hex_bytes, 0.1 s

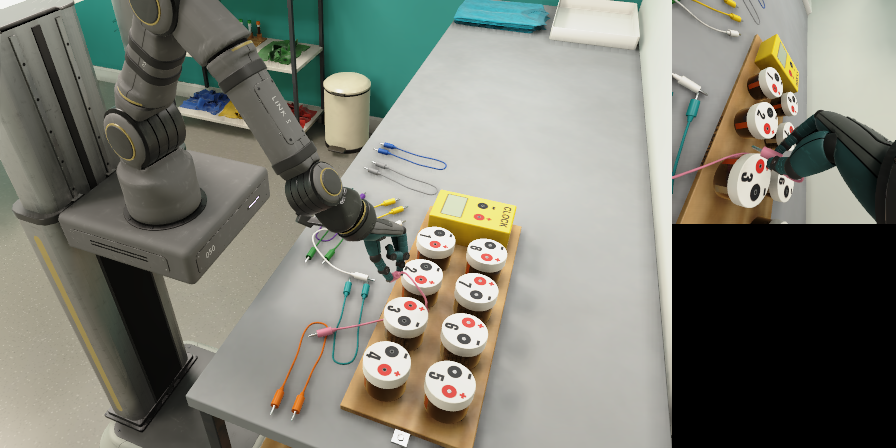R 88 600 611, 24 92 -30, 80 -1 60, 2, tips 14 30 105, 13 51 106, 6 38 53. Base. Camera 730, -1 63 78, 100 1 0

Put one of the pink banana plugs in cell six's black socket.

79182B85184B711866FFF80C8177EF8077F27F1800800800800800800
